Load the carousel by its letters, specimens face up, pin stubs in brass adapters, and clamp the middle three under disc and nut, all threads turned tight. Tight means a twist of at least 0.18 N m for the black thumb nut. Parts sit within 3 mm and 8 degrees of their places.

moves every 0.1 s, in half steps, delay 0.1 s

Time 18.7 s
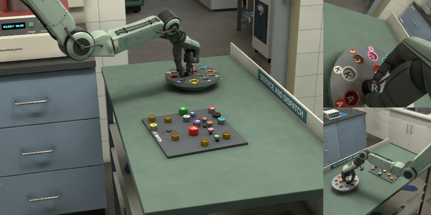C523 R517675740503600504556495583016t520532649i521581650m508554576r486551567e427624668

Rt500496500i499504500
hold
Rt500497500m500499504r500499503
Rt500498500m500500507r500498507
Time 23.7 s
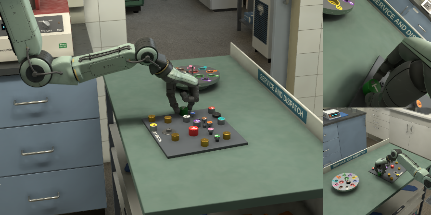C523 R513682669504600502591495540014t520533649i521579650m508552589r487548579e399636645

R500486500t501513497i502488497
R500462500m500500496r500500496
R501434502t502513497m500500496r500500497
R503410508m500500496r500500497
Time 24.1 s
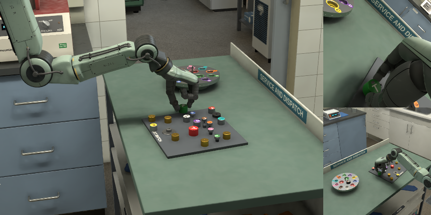C523 R513677669505600502591495540012t519534648i521578650m508552584r487548575e400636645

R505400523m500500496r500501497
R511404543501498502500
R517418563m500500496r500501497
R520434582500496500500
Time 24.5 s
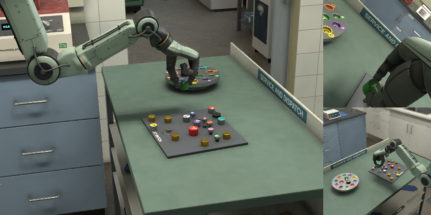C523 R515656675505600502591495541012t520534648i521578650m508552580r487549571e410634648

R524452594500496500500m500501497r500501497
R525470601500496500500
R527484604500496500500
R527494607502496499500m500501499r500502499
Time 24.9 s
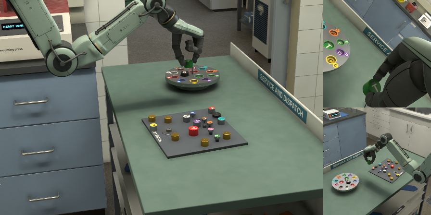C523 R520647697504600502590495543012t520534648i521578650m508553576r486550568e420629657

R526502605502496499500
R526508605502496499500
R526518602502496499500
R527532600502496499500
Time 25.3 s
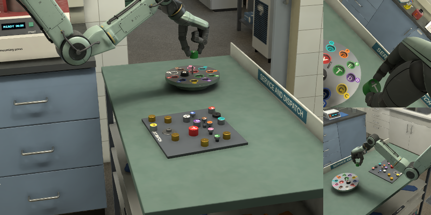C523 R526648720504600502589496546013t520534648i521578650m508554576r486552567e428623667

R523552586502496499500
R516576564
R510582537502498496500
R503572512
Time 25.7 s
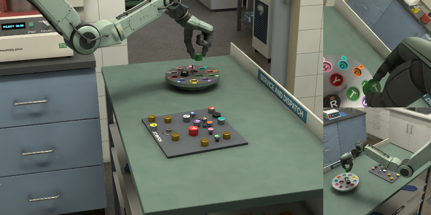C523 R530661737503600502588496548013t520534648i521578650m508554576r486552567e431620674

R500548500502500499500
R499522496
hold
R499500498
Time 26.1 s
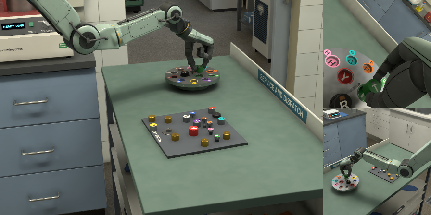C523 R530669738504600502587495548013t520534648i521578650m508554576r486552567e430620673

hold
R499504498
R500512500
R500516500
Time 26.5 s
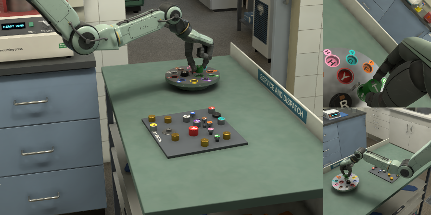C523 R530670738504600503587495548013t520534648i521578650m508554576r486552567e430620673

R500516500
R499516498
R499516498
R500510500
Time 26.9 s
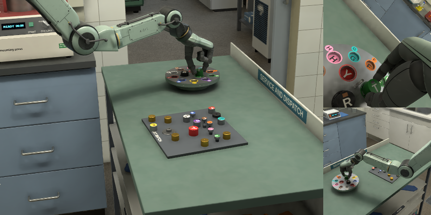C523 R530674738504600503587495548013t520534648i521578650m508554576r486552567e430621673

R500504500
hold
hold
hold
Rt501506499i500494499
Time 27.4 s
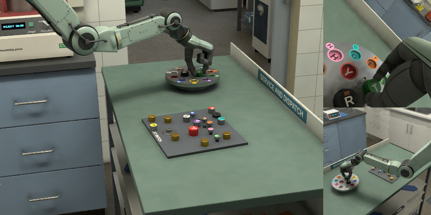C523 R530675738504600503587495548013t520534648i521578650m508554576r486552567e430621673

Rt500500499i500499500
Rt500499500i500501500
hold
Rt500499500
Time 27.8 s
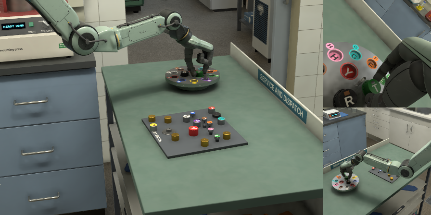C523 R530675738504600503587495548016t520532648i521580650m508554576r486552567e430621673

Ri500501500
Rt500496500i499505500
hold
Ri500503500m500499504r500498503
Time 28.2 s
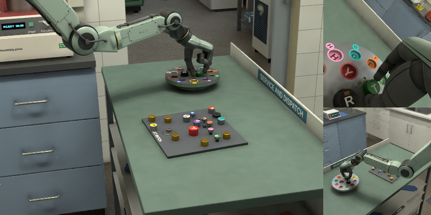C523 R530675738504600503587495548021t520529648i520584650m508554576r486552567e430621673

Ri500501500m500498508r500497507
R500488500m500498509r500497508
R500466500m500500508r500498507
R499438498m500500503r500499505
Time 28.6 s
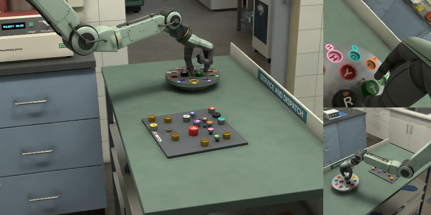C523 R530671738504600503587495548021t520528648i520585650m508552585r487548576e430621673

R498414494m500500503r500500504
R498406475m500500503
R496414450500504500500
R492430426498506501500
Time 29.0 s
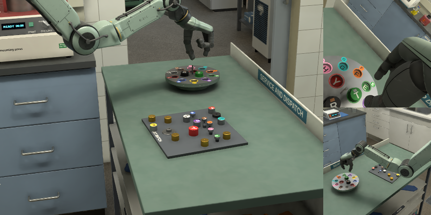C523 R529652733505600503588494547021t520528648i520585650m508552589r487548579e430621671

R491448410498506501500
R492464400499506503500
R490476397499506503500
R490484394498506501500
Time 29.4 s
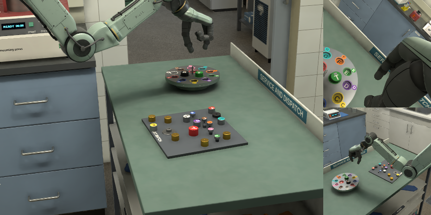C523 R527643712505600503590494543021t520528648i520585650m508552589r487548580e428625663

R490490394498506501500
R489494392498506501500
R489498392498506501500
R489500392498506501500
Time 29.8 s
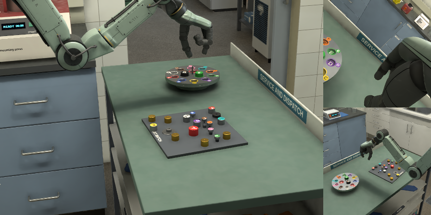C523 R525641688506600503592494539021t520528648i520585650m508552589r487548580e423628653

R489502392498506501500
R490504394498506501500
R491510396498506501500
R491514396500506500500
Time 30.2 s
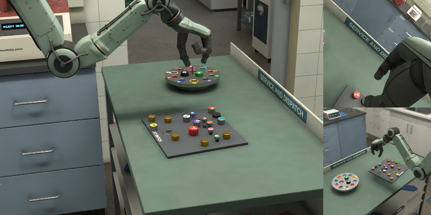C523 R523642665505600502594494535021t520528648i520585650m508552589r487548580e420630645

R490520397500506500500
R489528400498506501500
R490538404498506501500
R492554415498506501500
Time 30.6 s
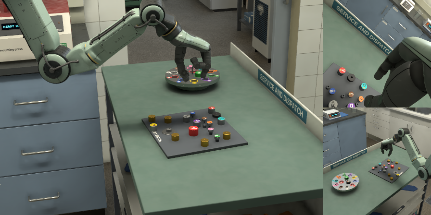C523 R521648642505600502595494531021t520528648i520585650m508552589r487548580e415632638

R493570428498508501500
R494584447
R495596470499506498500
R498588487499506498500
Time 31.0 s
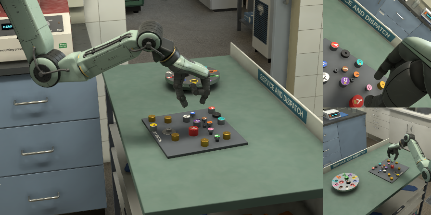C523 R520666630505600502596495526021t520528648i520585650m508552589r487548580e409634636

R498570497
R500544500
R501520502
hold
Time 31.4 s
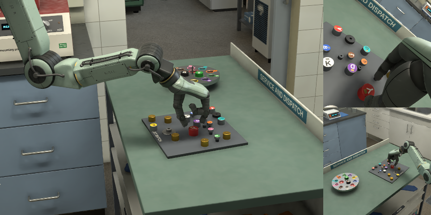C523 R520677629505600502597495525021t520528648i520585650m508552589r487548580e406634637

hold
hold
R498510501
R498520501
R500522500
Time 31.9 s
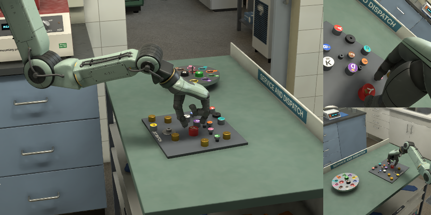C523 R519678629505600501597495525021t520528648i520585650m508552589r487548580e406635637

R500518500
R500512500
R500508500
hold
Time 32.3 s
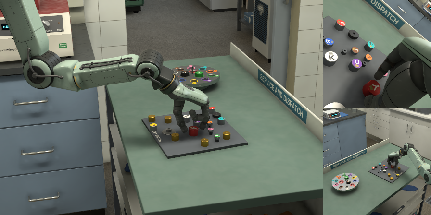C523 R519682629505600501597495525021t520528648i520585650m508552589r487548580e406635637

hold
hold
Rt500503500i500496500
Rt500504500i500494500
Rt500504500i500494500
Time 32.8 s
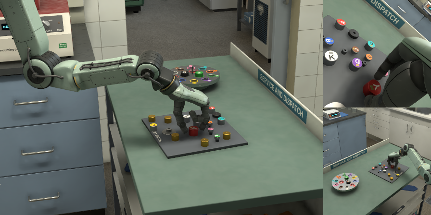C523 R519682629505600501597494525017t520530648i520582650m508552589r487548580e405635637

Rt500504500i501494500
Rt500504500i501494500
Rt500502500i501496499
Rt500506498i501492497m500500498r500500498
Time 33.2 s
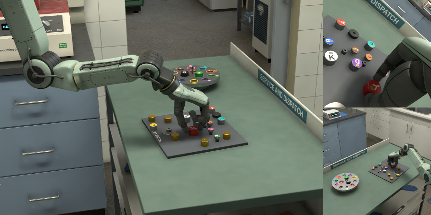C523 R520682629505600501597494525014t520532649i521578651m508552589r487548580e405635637

Rt501512497i502488496m500500496r500500496
R500486500t501513497
R500462500t501513497i501489497m500500496r500500496
R499434503m500500496r500500497
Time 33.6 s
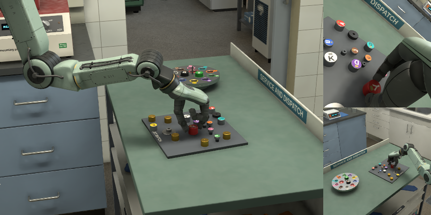C523 R520678629505600501597494525013t520532649i521577650m508552585r487548575e406635637

R501412509m500500496r500500497
R502402525m500500496r500501497
R504408550500496500500
R505424573501494502500m500500496r500501497
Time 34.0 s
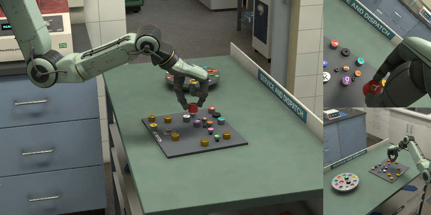C523 R520659635506600501596494526013t520532648i521577650m508552580r487549571e410634638

R504442590499496503500
R505456602499496503500m500501497r500501497
R505470607500494500500
R506480608502494499500
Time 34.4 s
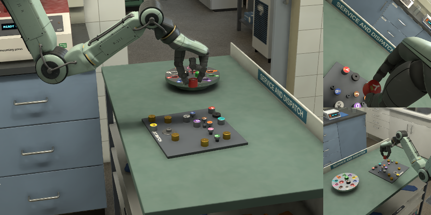C523 R521649654505600501596495529013t520532648i521577650m508553576r487550568e413633642

R506488608502494499500m500501499r500501499
R506492608500494500500
R505498609501496502500
R505498609503496501500
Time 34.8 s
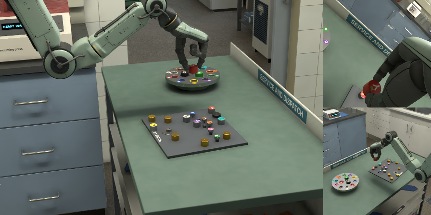C523 R522647681504600501594495533014t520532648i521577650m508554575r486551567e418631651

R505498609502494499500
R505500609502494499500
R505500607502494499500
R506502608
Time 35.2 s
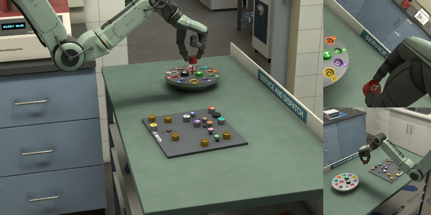C523 R523647705505600501593495537014t520533648i521577650m508554575r486551567e422628660

R506504608500496500500
R505506609500494500500
R505510609502494499500
R505518607502494499500
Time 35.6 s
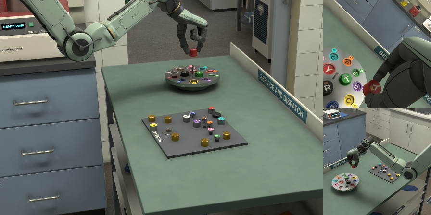C523 R524648730504600501591496540014t520533648i521577650m508554575r486551567e427623671

R505528602
R505546588502496499500
R505568566502494499500
R504576538
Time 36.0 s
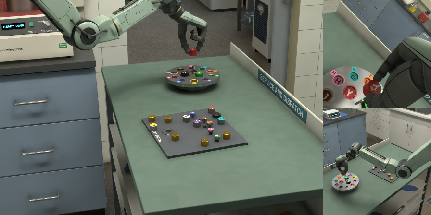C523 R525659750504600501590496544014t520533648i521577650m508554575r486551567e430617680

R502570513
R501546497
R499520496t502513497
R501504497
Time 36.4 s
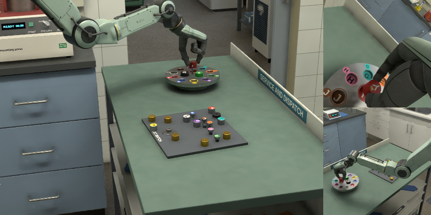C523 R525669752504600502590495544014t520533648i521577650m508554575r486551567e430618681

hold
hold
hold
R502506499
R502514499
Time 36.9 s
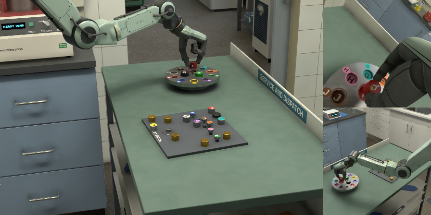C523 R525669752504600502590495544014t520533648i521577650m508554575r486551567e430618680

R502518499
R502516499
R500514500
R500514500
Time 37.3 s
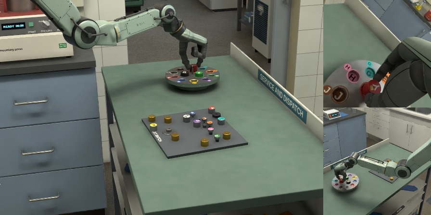C523 R526673751504600502590495544014t520533648i521577650m508554575r486551567e430618680

hold
hold
hold
hold
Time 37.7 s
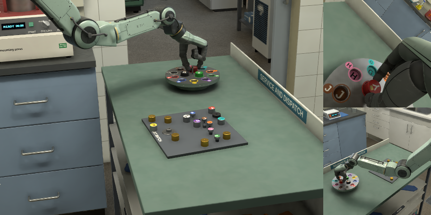C523 R526674752504600502590495544014t520533648i521577650m508554575r486551567e430618680

Rt501507499i501495499
Rt499500500i500499500
Rt500499500i500501500
hold
Rt500499500i500501500
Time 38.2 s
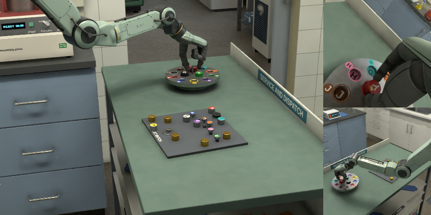C523 R526674752504600502590495544017t520531649i520579650m508554575r486551567e430618680

hold
Rt500496500i499504500
hold
Rt500498500m500499503r500499503
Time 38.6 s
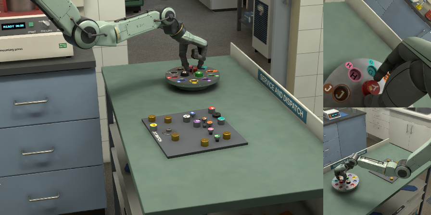C523 R526674752504600502590495544021t520528649i520582650m508554575r486551567e430618680

Ri500502500m500499507r500498507
Rm500500508r500498509
Rm500500507r500498508
R500488500i500501500m499501504r500499505
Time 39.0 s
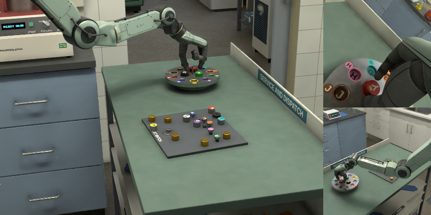C523 R526674752504600502590495544022t520527649i520584650m508553584r487549576e430618680

R500468500m500500503r500500503
R501442497m500500503
R500420493r500500501
R504412476m500500502
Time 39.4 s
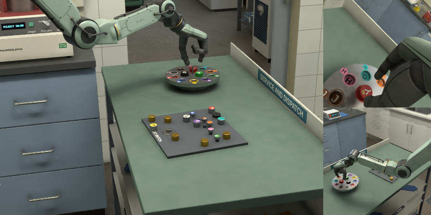C523 R526662751505600502590495544023t520527649i520585650m508553587r487549579e430618680

R507418452m500500502
R510434431
R512452413m500499501
R513468403500502500500
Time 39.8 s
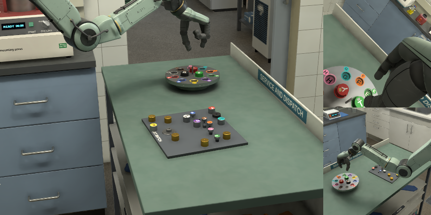C523 R528647737505600502590494544022t520527649i520585650m508553589r487548580e431619674

R514480400
R512488399498502501500
R515492399
R515500399
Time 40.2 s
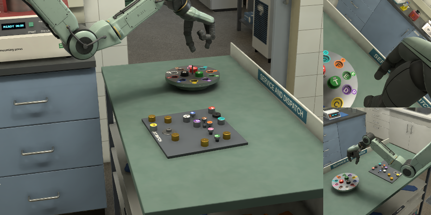C523 R531644715505600502590494543022t520527649i520585650m508552589r487548580e430623665

R514504400498502501500
R512510399
R514516400500502500500
R514526405
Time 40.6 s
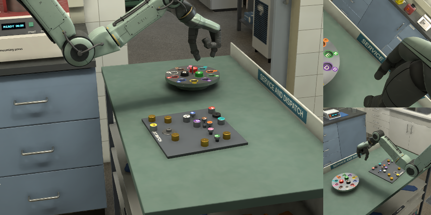C523 R534646692505600502591494542022t520527649i520585650m508552589r487548580e429625655

R512536409
R510552417498502501500
R510570431
R507584452500502500500
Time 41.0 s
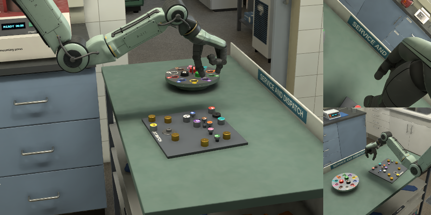C523 R536658674504600502591495541022t520527649i520585650m508552589r487548580e426627648

R502590475
R501584490499502498500
R501568497
R500542500
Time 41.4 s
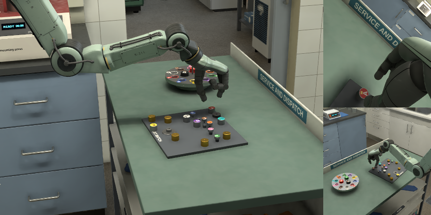C523 R537676670504600502592495540022t520527649i520585650m508552589r487548580e423629646

R498516501
hold
hold
hold
